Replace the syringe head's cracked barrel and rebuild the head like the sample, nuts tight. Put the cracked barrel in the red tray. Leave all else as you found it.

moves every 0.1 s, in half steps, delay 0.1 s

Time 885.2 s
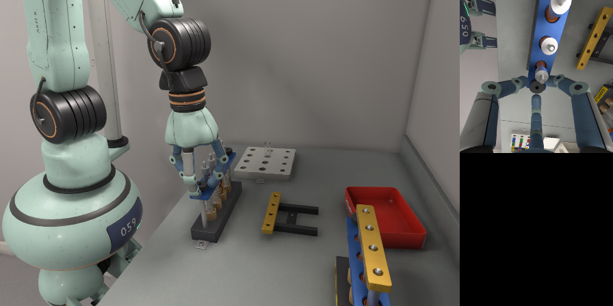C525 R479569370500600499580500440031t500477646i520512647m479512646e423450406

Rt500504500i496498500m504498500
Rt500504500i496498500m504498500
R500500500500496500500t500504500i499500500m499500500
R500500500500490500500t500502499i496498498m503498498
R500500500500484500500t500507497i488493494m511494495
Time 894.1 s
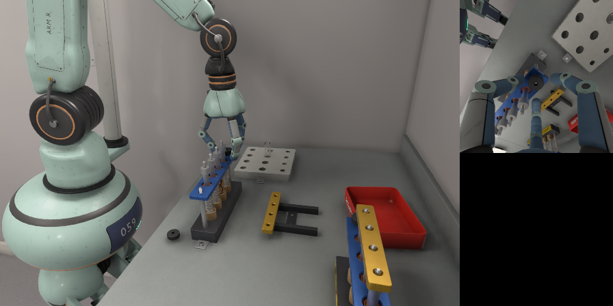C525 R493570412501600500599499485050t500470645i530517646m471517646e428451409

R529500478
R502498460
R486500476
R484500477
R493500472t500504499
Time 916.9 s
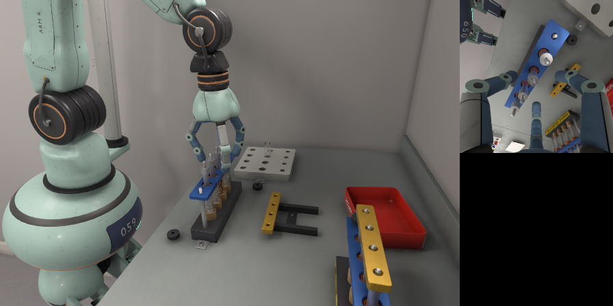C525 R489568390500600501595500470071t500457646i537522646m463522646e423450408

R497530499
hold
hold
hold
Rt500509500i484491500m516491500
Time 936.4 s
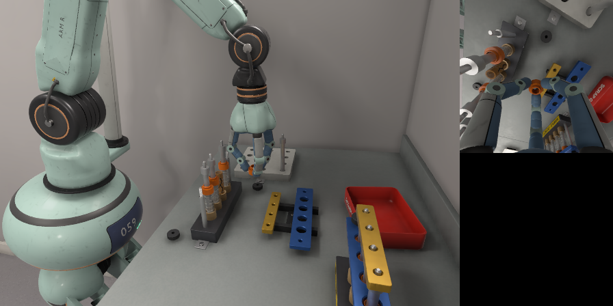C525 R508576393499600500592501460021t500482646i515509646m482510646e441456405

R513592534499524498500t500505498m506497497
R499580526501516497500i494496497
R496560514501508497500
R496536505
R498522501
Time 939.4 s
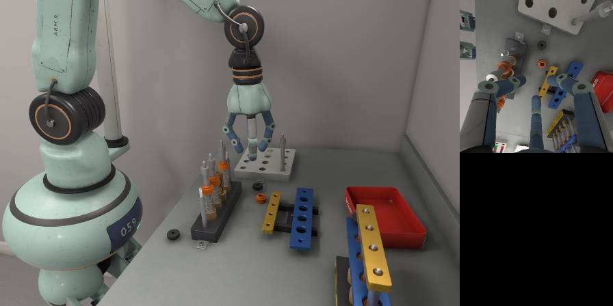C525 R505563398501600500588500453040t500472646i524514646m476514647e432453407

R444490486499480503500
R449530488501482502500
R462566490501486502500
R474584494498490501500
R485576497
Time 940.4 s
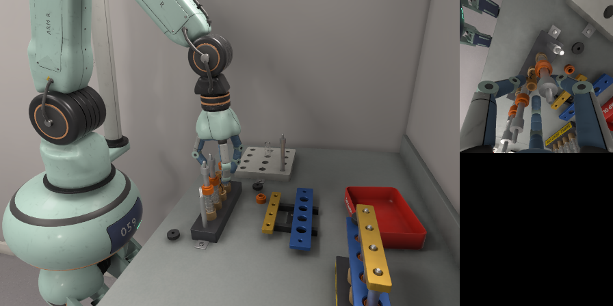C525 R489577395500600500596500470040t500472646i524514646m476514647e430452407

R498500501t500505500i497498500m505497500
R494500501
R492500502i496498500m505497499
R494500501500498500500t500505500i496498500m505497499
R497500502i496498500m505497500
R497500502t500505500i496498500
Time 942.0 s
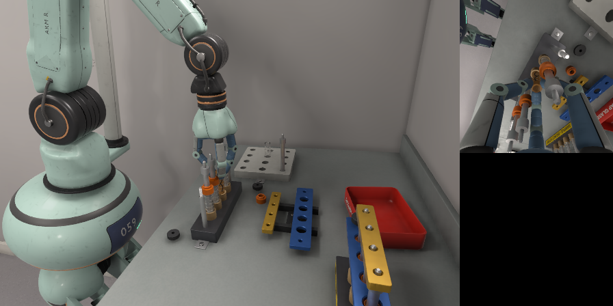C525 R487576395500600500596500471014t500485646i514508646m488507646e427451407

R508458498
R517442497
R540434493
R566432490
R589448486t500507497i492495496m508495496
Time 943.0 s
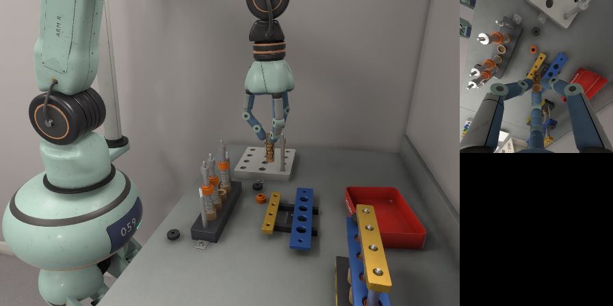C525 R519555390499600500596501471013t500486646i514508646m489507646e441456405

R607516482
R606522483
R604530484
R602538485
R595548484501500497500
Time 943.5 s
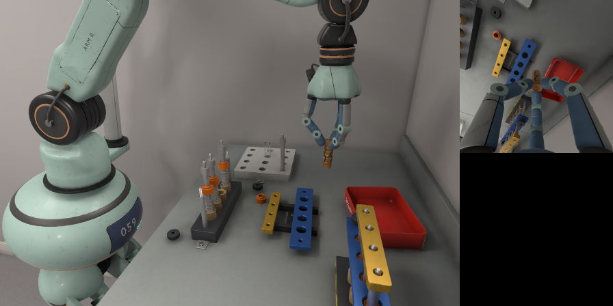C525 R548559386499600500596501471013t500486646i514508646m489507646e466473401

R583554487
R557552490
R532544495
R512524497t500507497i492495496m508495496
Rt500505498i493496497m506496497
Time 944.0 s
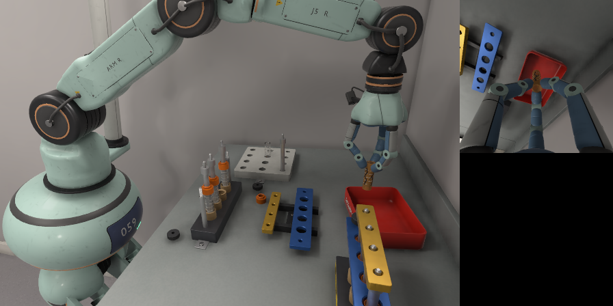C525 R566572383500600500596500471013t500486646i514508646m489507646e483494399

hold
R500500500m507496496
R500504500
R500520500
R500536500502500499500
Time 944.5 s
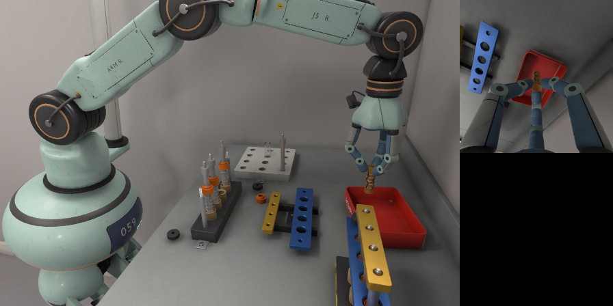C525 R567574383500600500596500471014t500485646i514508646m489507646e483494398

R499544498
R499542498502500499500
R500530500
R500518500
R500512500
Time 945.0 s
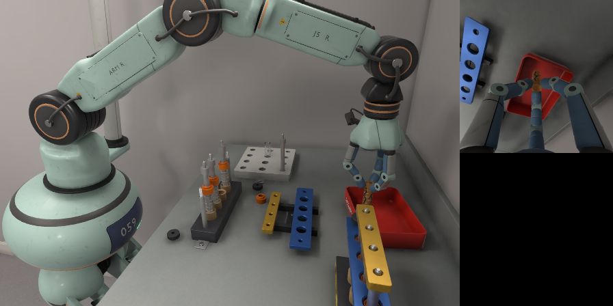C525 R567583382501600501596500471014t500485646i514508646m489507646e484497398

R500506500
hold
R500502500
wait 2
Rt500503498i496498498m503498498
R500500500t500499500i499500500m501500500
Rt500498500i502501500m498501500
Rt500496500i504502500m497502500
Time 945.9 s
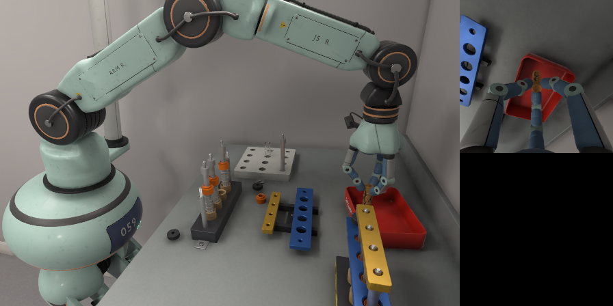C525 R567585382501600501596499471015t500485646i514508646m488507646e484497398

Rt500490500i509505500m490506500
Rm490505500
Ri505503500m493504500
hold
R500492500
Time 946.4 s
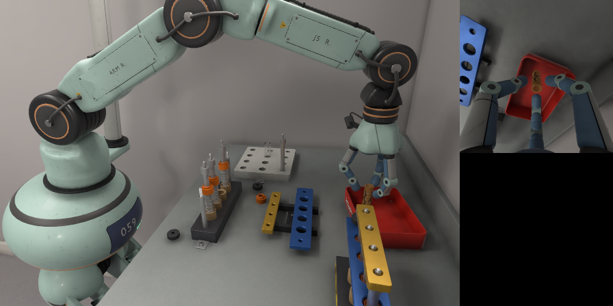C525 R567585382501600501596500471035t500474647i523513647m479513646e484497398

R500480500
R497464506
R489446518
R477434536
R461434560
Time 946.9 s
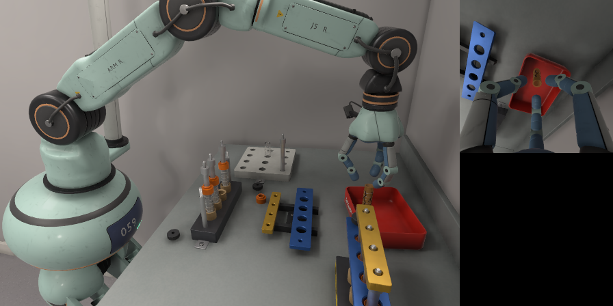C525 R566577384501600501596499471036t500474646i523513646m478513646e482493399

R447444577
R443458586
R439470591
R438480592499500503500
R437488594
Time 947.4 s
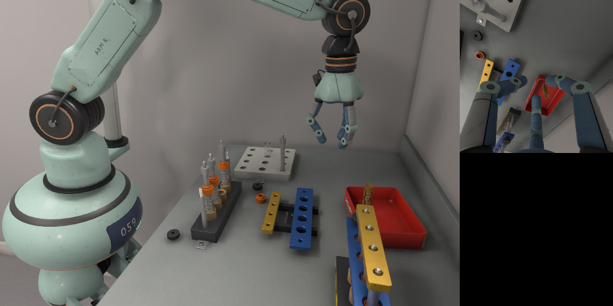C525 R552564405501600501596499471036t500474646i523513646m478513646e468475408

R438496596
R437504594
R439514591
R441526590501500502500
R442540587
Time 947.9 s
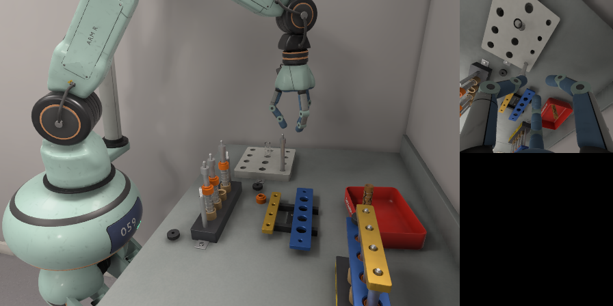C525 R534564430501600500596499471036t500474646i523513646m478513646e456465417

R450554577
R456568565
R470572545
R487560521500500500500
R495540507
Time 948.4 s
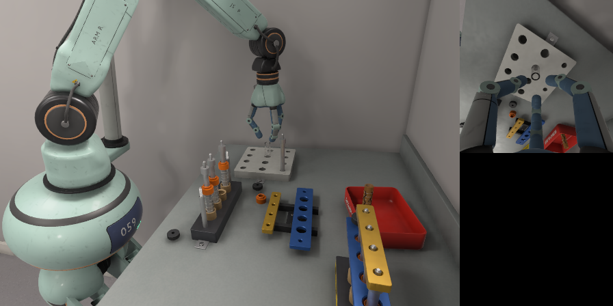C525 R521579450500600500596500471036t500474646i523513646m478513646e456465424

R498518501
hold
hold
Rt500505500i496498500m504498500
R501500502
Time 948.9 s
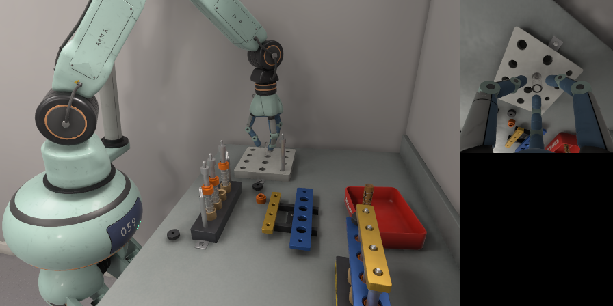C525 R521585451500600500596500471036t500474646i523513646m478513646e458467425

Rt500505500i496498500m504497500
Rt500505500i496498500m504497500
Rt500505500i496498500m504497500
Rt500505500i496498500m504498500
Rt500505500i496498500m504498500
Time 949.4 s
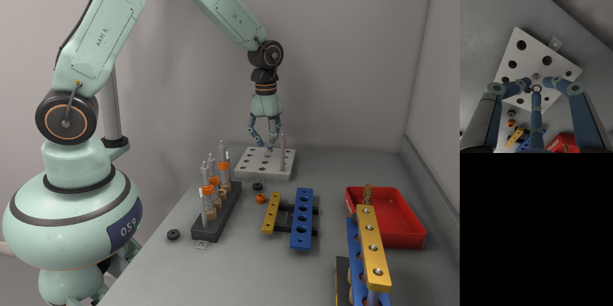C525 R521585451500600500596500471021t500482647i517510647m484509647e458467425

Rt500505500i496498500m504498500
Rt500505500i496497500m504497500
R500498500t500501499i498499499m502499499
R500496500t500504497i494496496m506496496
R500488500t500507496i490494494m510494494
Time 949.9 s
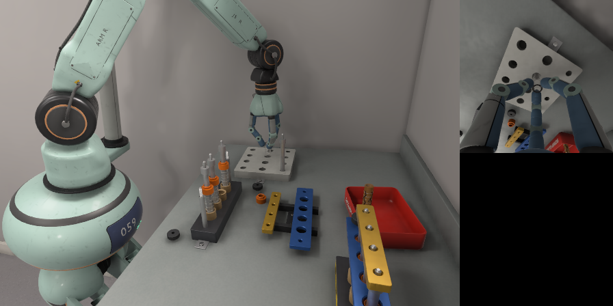C525 R521584451500600500596500471015t500486647i514508647m486508647e458467425

R500464500t500509496i489494494m511494494
R499442498
R500436484
R502440464
R500450433
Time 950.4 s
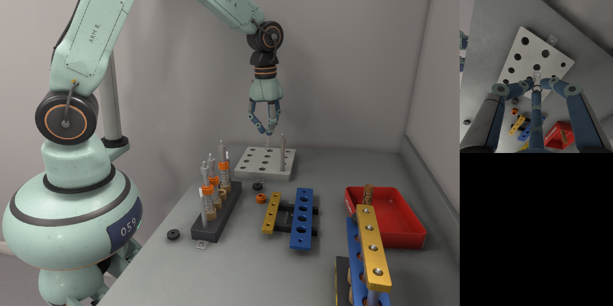C525 R521572448501600500596499471013t500487646i513508646m487507646e453463423

R498462409
R495472396
R490482395
R481492395
R474498395
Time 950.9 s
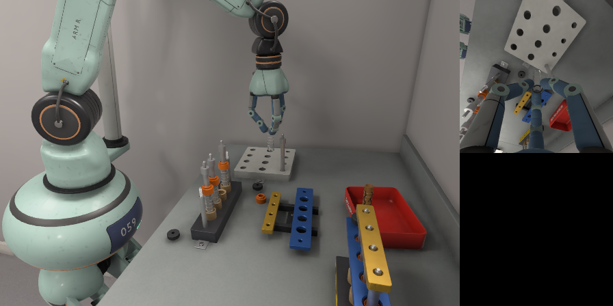C525 R519564423501600501596500471013t500487646i513508646m487508646e445458414

R462504399
R450510406498500501500
R432518419
R420524438
R413526465
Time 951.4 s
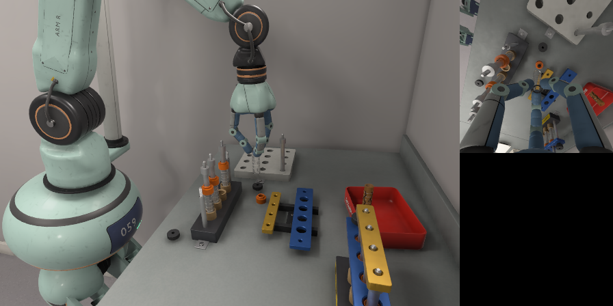C525 R506567397500600501596500471013t500487646i513508646m487508646e436454407

R412526488
R428522503
R448516507
R473508506
R492502502
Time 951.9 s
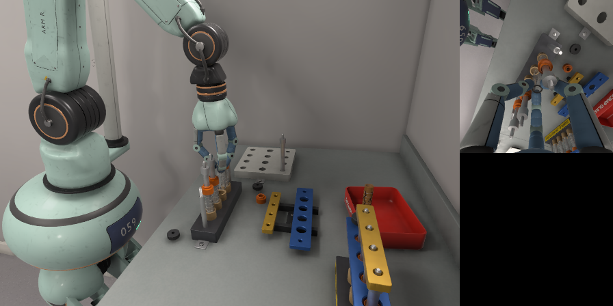C525 R487572395500600500596500471013t500487646i513508646m487507646e425451408

hold
hold
R502506499501500502500
R502510496500500504500
R502510496500500504500
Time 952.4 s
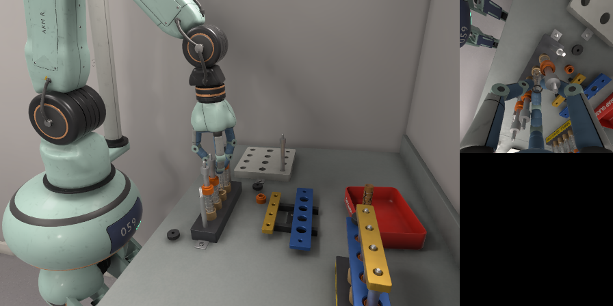C525 R487573395499600500596501471013t500487646i513508646m487508646e425451408

R502508499
R500510500
R498512501
R500512500
R500512500
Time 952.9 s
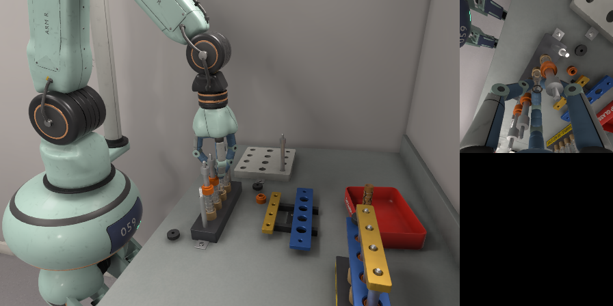C525 R487576395498600500596502471013t500487646i513508646m487508646e428452407

R500508500
hold
hold
hold
Rt500504498i495497497m506497497
R502500499t500500501i499500500m501500500
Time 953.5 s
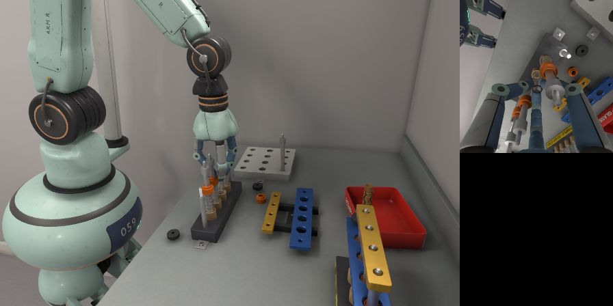C525 R487577395498600500596502471013t500487646i513508646m487507646e429452407

Rt500498500i502501500m498501500
Rt500496500i503502500m496502500
Rt500488499i509505500m491505500
Rt500481500i516509500m484509500
Rt500485500i512506500m488507500
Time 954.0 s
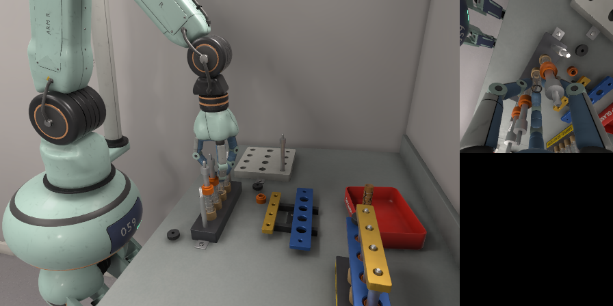C525 R487577395498600500596502471023t500482646i517510646m483510646e430452407

Rt500492500i507504500
hold
hold
R504500500
R508496498
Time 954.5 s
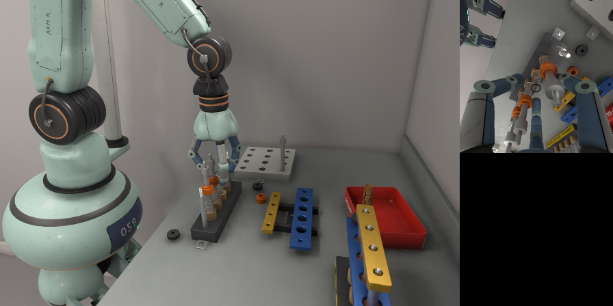C525 R487577395498600500596502471050t500467646i528517646m471517646e430452407

R510490497
R506482499
R514470496
R534458492500502500500
R558458489500506500500
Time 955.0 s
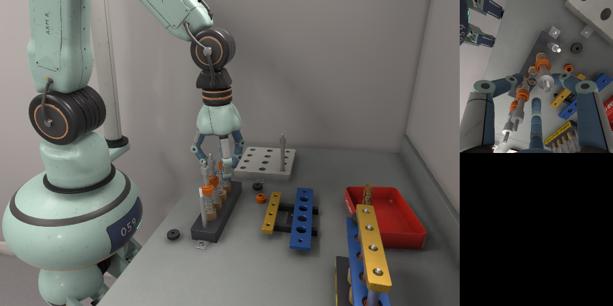C525 R489573394498600500596502471050t500467646i529517646m471517646e428452407

R572470493500510500500
R571498503499516498500
R558536517499522498500
R542570524501524497500
R526594529500522496500
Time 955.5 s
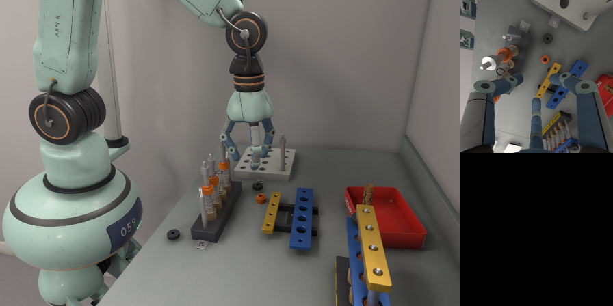C525 R507570394498600500591502459050t500467646i529517646m471517646e439456406

R512594525498518497500
R505576516499510498500
R500546507501504497500
R497520502
hold
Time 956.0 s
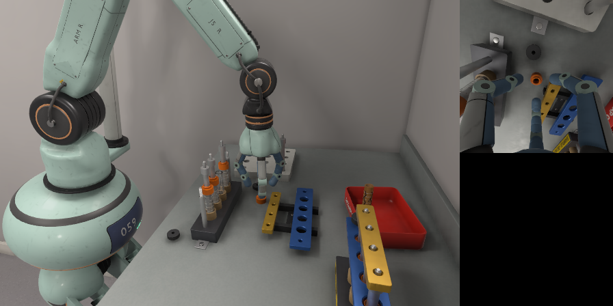C525 R511591400500600500585500448050t500467646i529517646m471517646e454463405

R500500500500500500500
hold
R502506499t500505500i496498500m504498500
R502516499
R500522500i496498500m504498500
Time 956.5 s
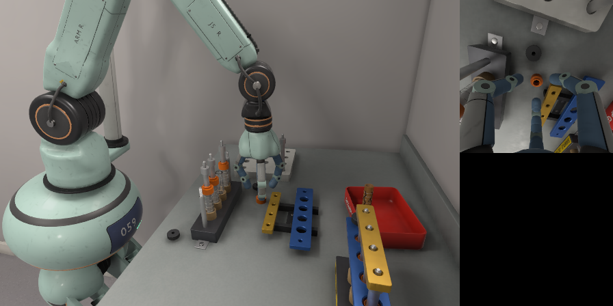C525 R510592399500600500585500448049t500468646i528516646m472516646e454463405

R500522500t500505500i496498500m504498500
R500518500i496498500m504498500
R499514498t500504500i496498500m504498500
R499510498t500504500i496497500m504498500
R500504500t500504500i496497500m504497500
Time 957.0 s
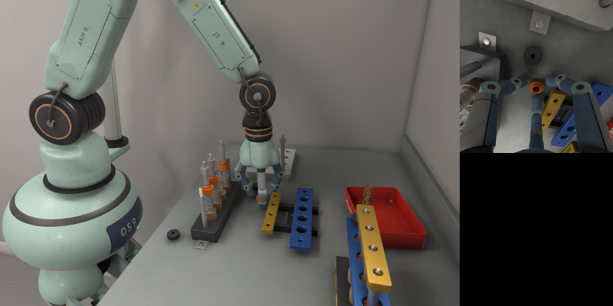C525 R510597399500600500585500448035t500475646i522513646m478513646e458466405

Rt500504500i496497500m504497500
Rt500504500i496498500m504497500
Rt500504500i496498500m504498500
Rt500504500i496498500m504498500
R500498500t500501499i498499499m502499499
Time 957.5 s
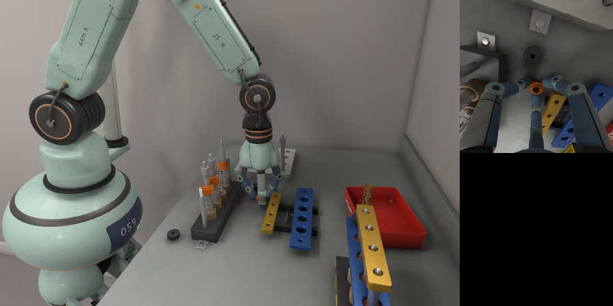C525 R510598399500600500585500448023t500481647i517510647m483510647e458466405

R500494500t500504498i494496497m506496497
R500490500m507496496
R500486500
R502476496500498500500m506497497
R503458489500494500500m505497498
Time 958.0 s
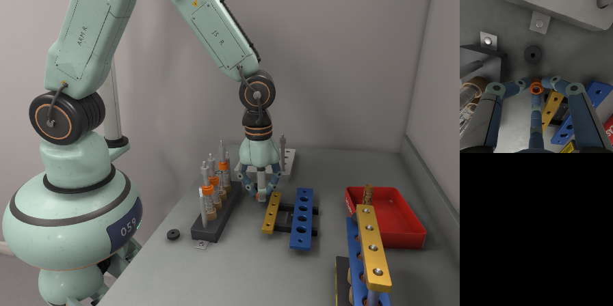C525 R510596399500600500585500448021t500482646i516509646m484509646e456465405

R500436479500486500500t500505498
R492416470500480500500
R475412468500476500500
R453426479501476502500
R433450492499482503500
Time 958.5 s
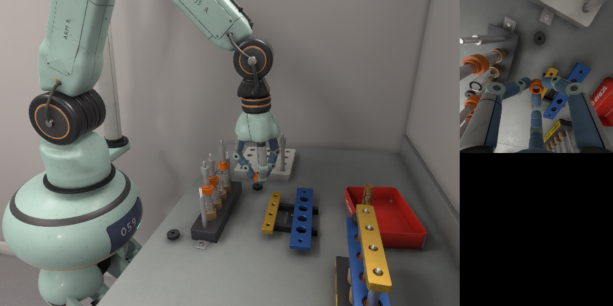C525 R508577393501600500592499460021t500482646i516509646m484509646e443458405

R416476507498488501500
R416496514500492500500
R436506514
R459508510
hold
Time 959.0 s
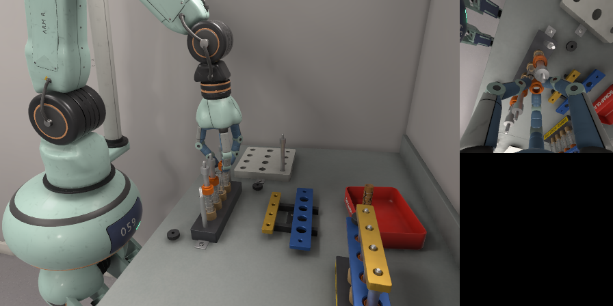C525 R488571394501600500596499471021t500482646i516509646m484509646e425451408

R498502501
hold
hold
R500504500
R499510503498498501500t500504498i494498497m505496497
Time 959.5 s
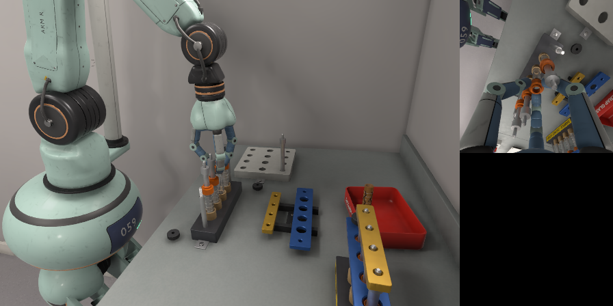C525 R487572395500600500596500471021t500482646i516509646m484509646e424450408

R501510502
R500510500500500500500
R501510497
R502508499501500502500
R504508500500500504500
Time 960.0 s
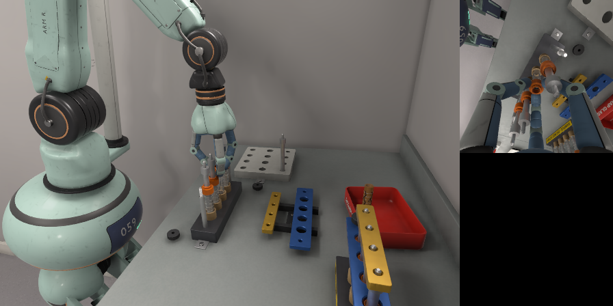C525 R487575395500600500596500471021t500482646i515510646m483509646e426451408

R503508498501500506500
hold
R500502500
hold
hold
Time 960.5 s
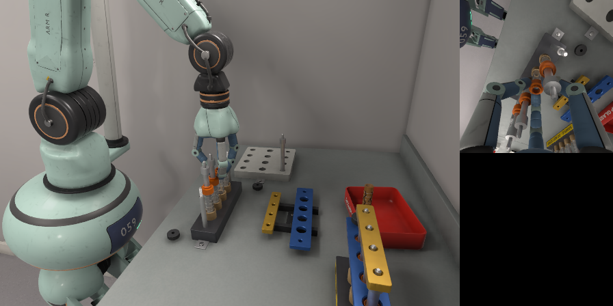C525 R487576395497600501596503471021t500482646i515509646m483509646e429452407

Ri496496498
Rt500503499i497497499m504498499
R502500499t500501500i499499500m501499500
Rt500499500i501501500m499501500
Rt500497500i502502500m497502500
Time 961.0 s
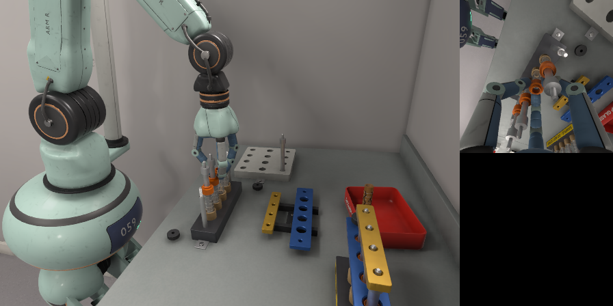C525 R487576395497600501596503471022t500481646i516509646m483509646e429452407

Rt500495500i504503500m496503500
Rt500491500i508505500m492505500
Rm494504500
hold
hold
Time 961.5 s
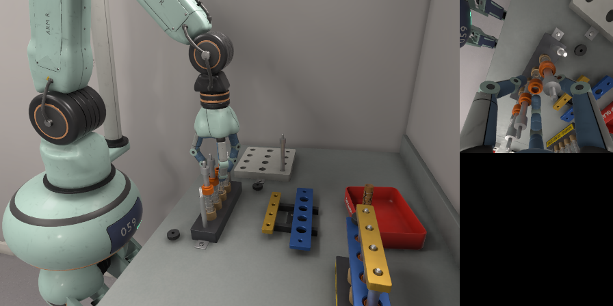C525 R487576395497600501596503471038t500472646i523513646m477513646e429452407

hold
hold
R504498500
R508494498
R506486499
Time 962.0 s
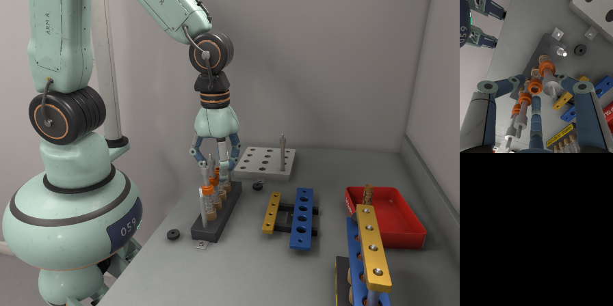C525 R488576395497600501596503471042t500471646i525515646m475514646e429452407

R502476499
R504456502
R509436508
R526424522
R546422536
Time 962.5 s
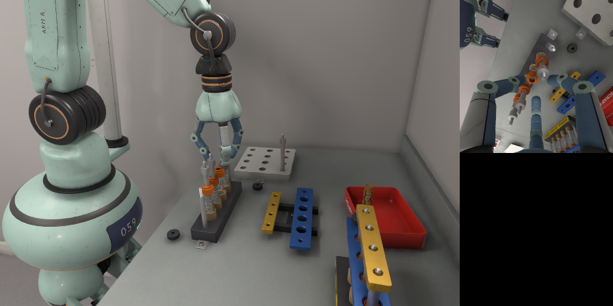C525 R489566395497600500596503471042t500471646i525515646m475514646e424450408

R564440551499500498500
R577460562501500497500
R583486567
R586508568
R585530566501500497500
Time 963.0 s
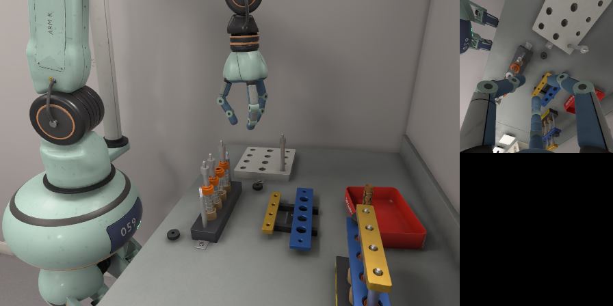C525 R507552410498600500596502471042t500471646i525515646m475514646e430452409

R578546563
R565564552500498496500
R550576538
R530570524
R513552511
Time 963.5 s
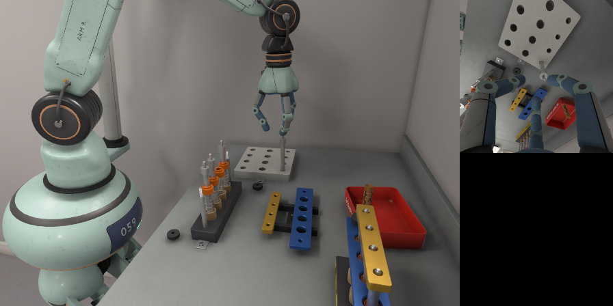C525 R526566425499600499596501472042t500471646i525515646m475514646e451461414

R504528502
hold
hold
hold
Rt500504500i497498500m504498500
hold
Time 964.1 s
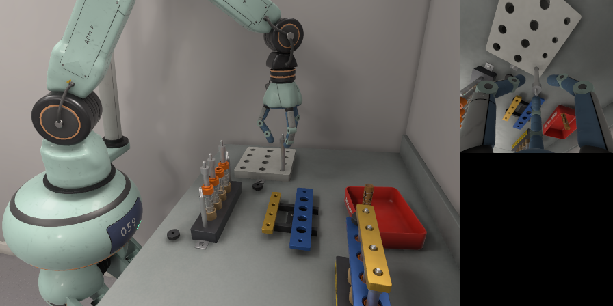C525 R528573427500600500596500472042t500471646i525515646m475514646e455464415

Rt500504500
Rt500504500i497498500m504498500
Rt500504500i497498500m504498500
Rt500504500
Rt500504500i497498500m504498500
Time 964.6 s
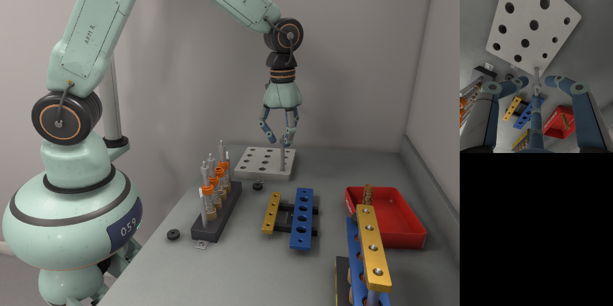C525 R528573427500600500596500472030t500477646i521512646m480511646e455464415

Rt500504500i497498500m504498500
Rt500504500i497498500
Rt500504500i497498500m504498500
Rt500504500i497498500m504498500
Rt500504500i497498500m504498500
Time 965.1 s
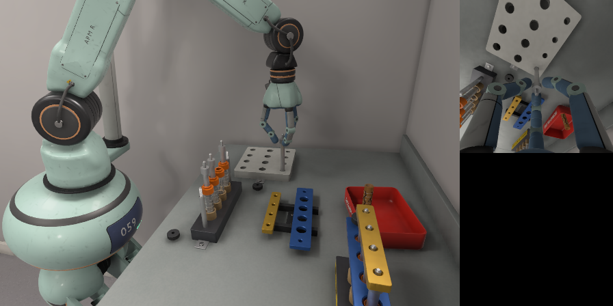C525 R528573427500600500596500472020t500483646i517510646m485509646e455464415

Rt500504500i497498500m504498500
Rt500500499i501500500m500499500
Rt500504498i494497497m506496497
Rt500509495i488493493m512493492
Rt500513494i484491491m516491490
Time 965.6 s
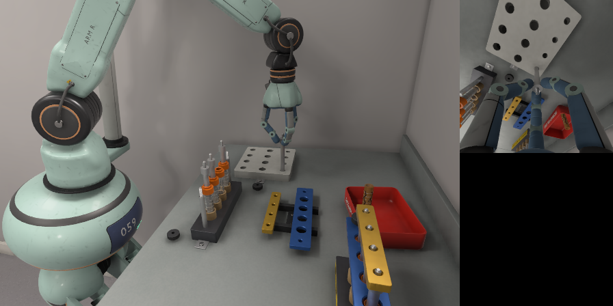C525 R528573427500600500596500472013t500486646i515508646m488507646e455464415

hold
R500498500
R500494500
R500478500
R500452500
R493438495
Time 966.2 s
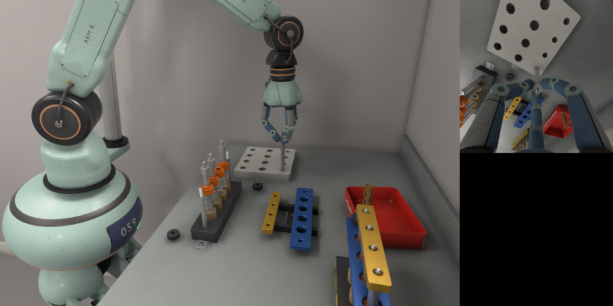C525 R528571427500600500596500472011t500488646i514508646m489506646e454463415

R479440484
R461450469
R442456452
R429460442
R423464438
